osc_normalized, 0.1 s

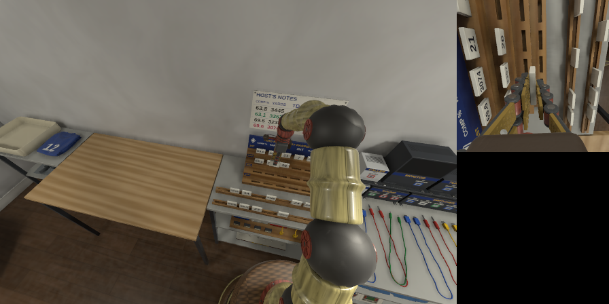R 660 -126 224, 1 0 -100, -95 30 -1, 9. Base. Camera 59 184 991, 67 -5 -74, -8 -100 0

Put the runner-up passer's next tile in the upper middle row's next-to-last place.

[0.019, -0.143, -0.009, 0.000, 0.000, 0.000, 1.00, 0.000, 0.000, 0.000]
